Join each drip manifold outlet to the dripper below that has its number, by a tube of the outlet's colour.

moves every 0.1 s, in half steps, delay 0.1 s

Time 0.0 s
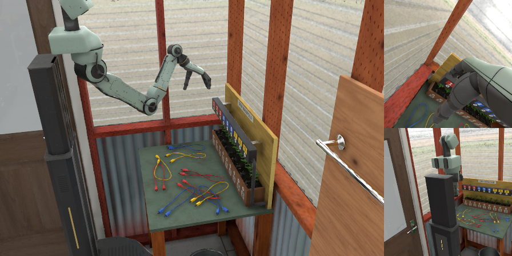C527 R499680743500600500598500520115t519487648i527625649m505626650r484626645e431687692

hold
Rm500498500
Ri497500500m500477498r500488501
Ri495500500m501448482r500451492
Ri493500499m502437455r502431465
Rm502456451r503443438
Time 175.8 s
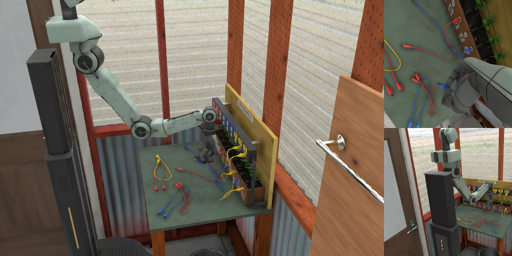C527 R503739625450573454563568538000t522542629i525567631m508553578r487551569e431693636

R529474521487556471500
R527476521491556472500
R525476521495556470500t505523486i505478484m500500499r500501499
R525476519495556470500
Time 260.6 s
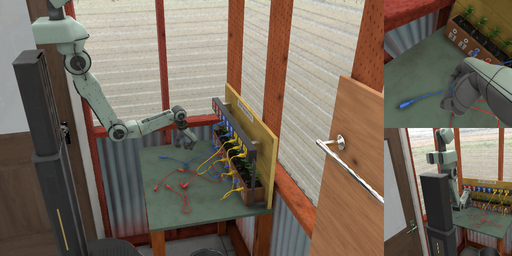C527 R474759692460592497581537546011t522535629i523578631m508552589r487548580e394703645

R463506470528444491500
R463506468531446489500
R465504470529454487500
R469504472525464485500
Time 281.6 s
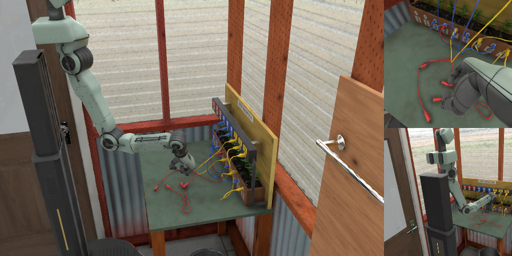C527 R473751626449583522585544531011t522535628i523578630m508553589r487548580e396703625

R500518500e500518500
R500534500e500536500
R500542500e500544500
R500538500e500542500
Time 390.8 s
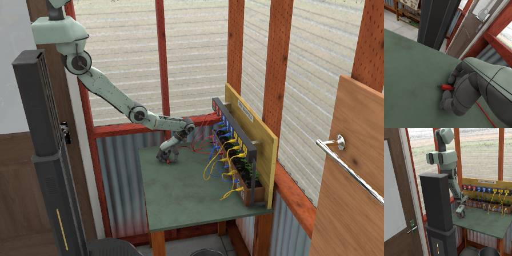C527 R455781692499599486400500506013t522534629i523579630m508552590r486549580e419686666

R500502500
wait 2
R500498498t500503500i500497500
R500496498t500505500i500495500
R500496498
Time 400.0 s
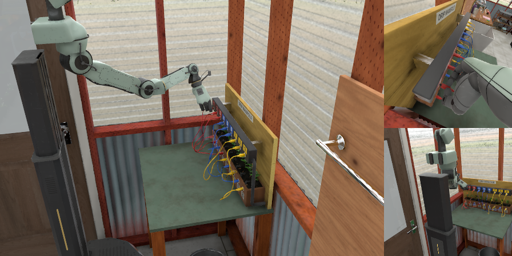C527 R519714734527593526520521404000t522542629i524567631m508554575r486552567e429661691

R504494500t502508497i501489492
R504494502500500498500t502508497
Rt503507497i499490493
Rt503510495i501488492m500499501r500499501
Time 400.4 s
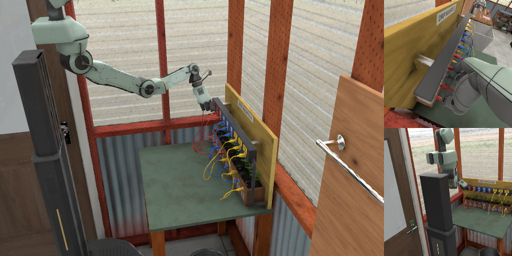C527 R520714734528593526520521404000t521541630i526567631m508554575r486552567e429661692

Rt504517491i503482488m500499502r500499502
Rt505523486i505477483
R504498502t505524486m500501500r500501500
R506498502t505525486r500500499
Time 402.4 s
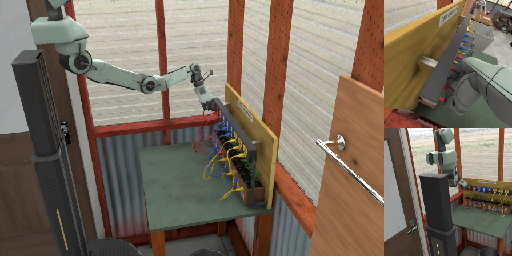C527 R522714735528592526520521404000t518543629i524567632m508554576r486551568e431657693

hold
hold
R498502498
hold
hold
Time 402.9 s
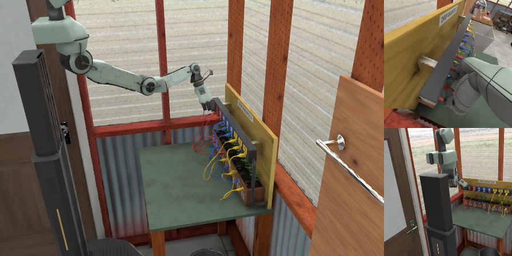C527 R522714735528592526520521404000t518543629i525567632m508554576r486551568e431658692

R504500500
R512498503
R518496505
R522494507
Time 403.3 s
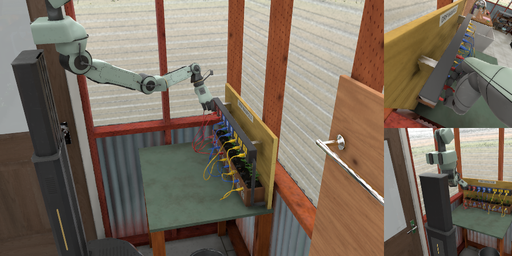C527 R522714735527593525520520404000t518543629i524567632m508554576r486551568e432655693

hold
hold
R512498505
R504500502
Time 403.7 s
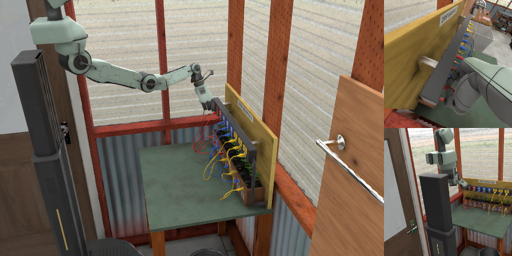C527 R522714735528593525519521404000t517543629i524567633m508554576r486551568e432655693

R500502500
R498502498
R498502498
hold
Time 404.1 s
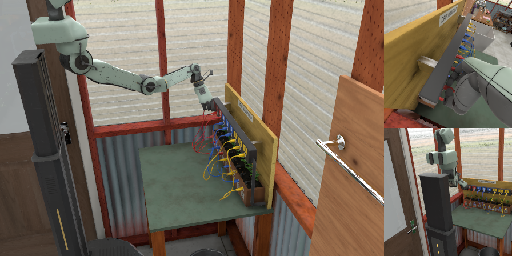C527 R522714735528592526520521404000t518543629i525567633m508554576r486551568e431658693

hold
R506500500
R512498503
R518496505
R522494507
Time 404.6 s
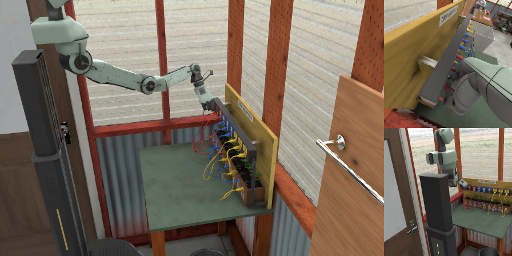C527 R522714735528593525520520404000t518543629i524567633m508554576r486551568e432655693

hold
hold
R512498505
R504500500
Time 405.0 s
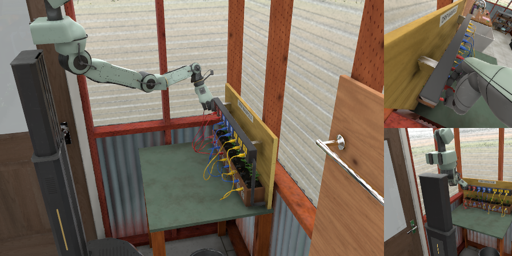C527 R522714735527593525519520404000t517543629i524567633m508554576r486551568e432655693

R502502500
R500502498
hold
hold
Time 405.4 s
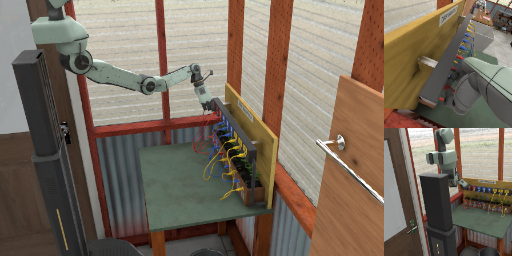C527 R522714735528592526520521404000t518543629i525567633m508554576r486551568e431657693

hold
Rt504512493i503487492
R500502500t499500500i500499500
Rt499499500i499500500
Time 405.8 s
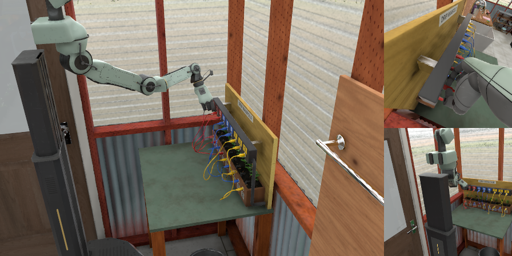C527 R522714734528593526519521404000t519543629i527567633m508554576r486551568e431658693

Rt499499500i498501500
Rt500499500i499501500
Rt500499500i499502500
R500502500t501495500i499505499m500500501r500500501
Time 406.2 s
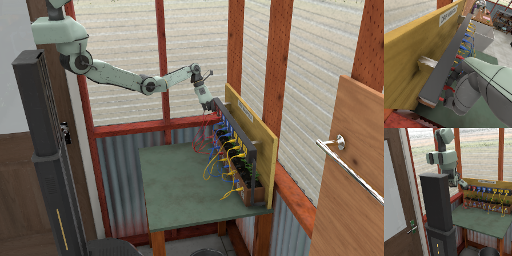C527 R522714735528592526520521404002t518541629i524569633m508554576r486551568e431657693

Rt503491500i499510498m500499506r500498505
Rt504488501i499511498m500499507r500499506
Rt503490501i499510499m500500507r500499507
Rt501491501i499509500m500500507r500499506
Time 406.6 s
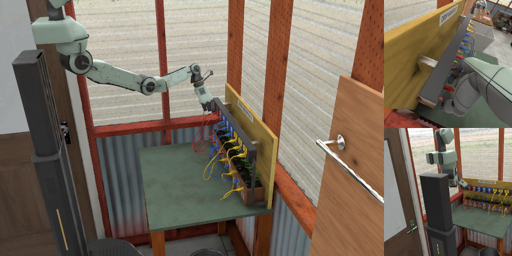C527 R522714735528593526520521404019t522529630i523581631m508553583r486550574e431657693

Rt499492503i499509500m499499506r500498505
Rt499494503i499507501r500499503
Rt500497501i499506502m500500502
Rt501500498i499505502r500500501
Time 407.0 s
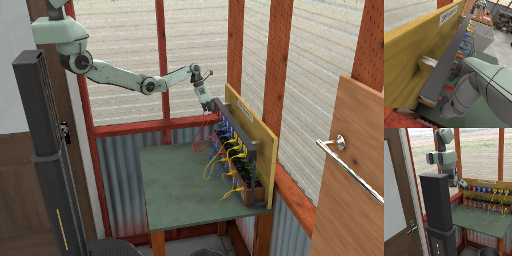C527 R522714735528593526520521404031t521521633i522589632m508552589r486548579e431657693

hold
Ri499504500
Ri499504500
Ri499504500
Ri499504500
R498500496i499504500
R496496494
R494492494
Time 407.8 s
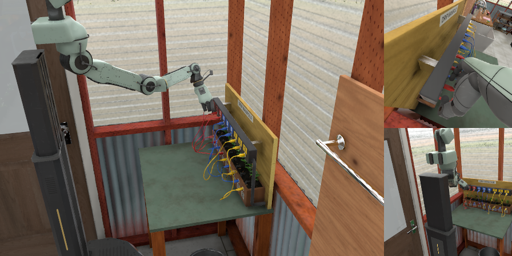C527 R522714735528593525520520404031t522522631i521591632m508553589r486548580e430658693

R488486495500498502500
R476482493502494504500
R463480488504490506500i500499500
R453482484504488506500i500497500
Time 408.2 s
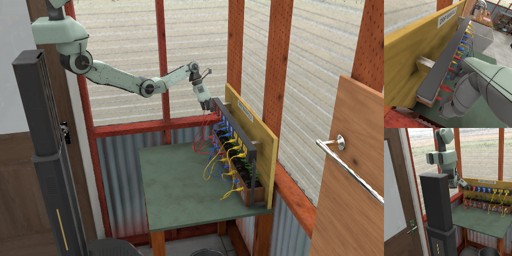C527 R518711734525593527522522405033t522522631i521594632m508553589r486548580e427665690

R453488480506488506500
R459496480506492504500
R475500487504496502500i500499500
R486500493
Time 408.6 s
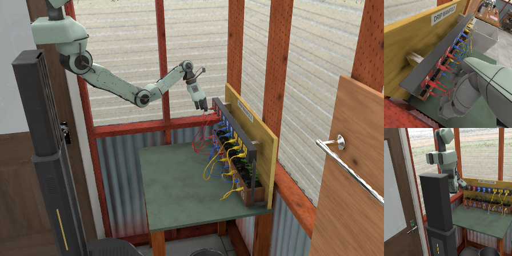C527 R508708730520592532528526408031t522522630i521591632m508553589r486548580e421674685

hold
hold
hold
hold
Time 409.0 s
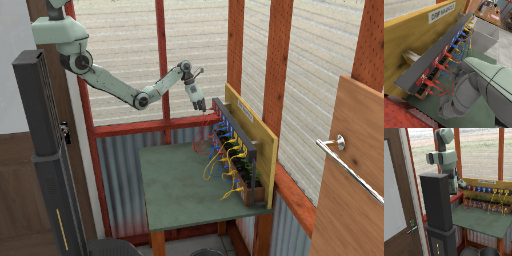C527 R507708729520592533529526408031t522522631i521591632m508553589r486548580e421675684

R484498491504496502500
R467498482506494502500
R449504472506498494500
R436506465507502486500
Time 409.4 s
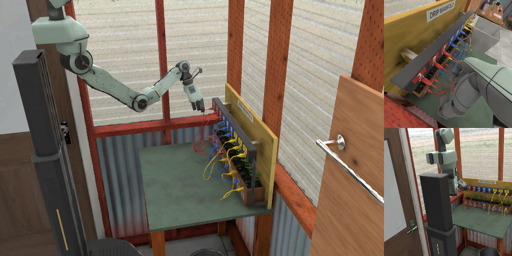C527 R502708727519591536531529409031t522522631i521591632m508553589r486548580e416682680

R428510461507506484500
R424512460503510476500
R418518462498512468500
R414518462496512468500
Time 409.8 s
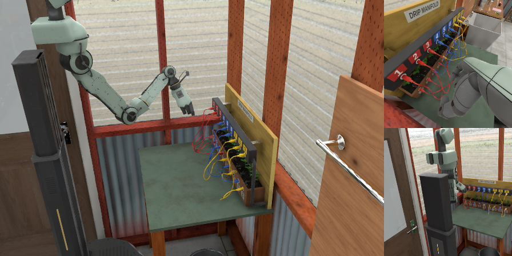C527 R487710718535586538531527409031t522522631i521591632m508553589r486548580e397697669

R416516462495510470500
R424512464497508474500
R439508471497504482500
R459506480498502490500
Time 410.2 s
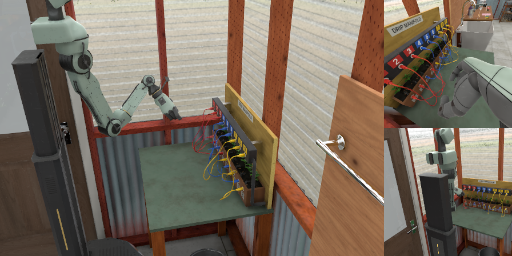C527 R470712710555577533529519406031t522522631i521591632m508553589r486548580e380705657

R478506491
R490504496
hold
hold
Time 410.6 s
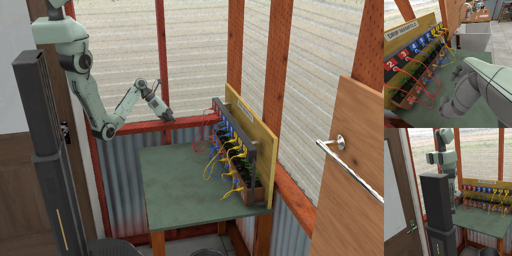C527 R465713708557575532529518406031t522522631i521591632m508553589r486548580e377705654

hold
hold
hold
hold
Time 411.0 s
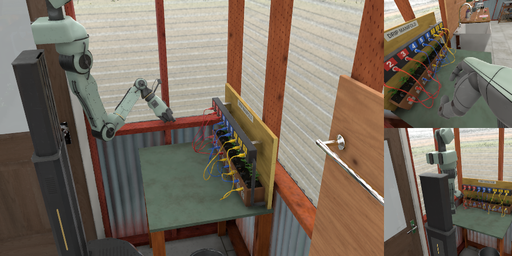C527 R465713708557575532529517406031t522522631i521591632m508553589r486548580e377705654

hold
hold
hold
hold
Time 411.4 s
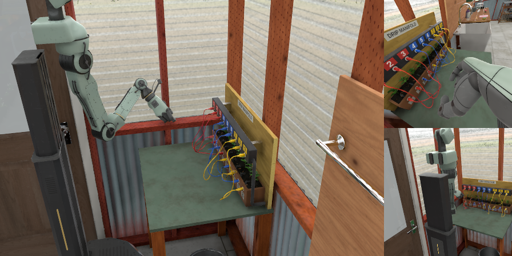C527 R465713708557576532529517406031t522522631i521591632m508553589r486548580e377705654

done
